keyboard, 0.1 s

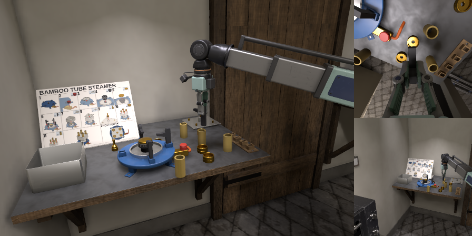R 89 250 845, 0 100 0, 65 0 76, 12. Base. Camera 430, -2 31 95, 100 5 0

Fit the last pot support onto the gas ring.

> a10 r2 s3 e4 x12
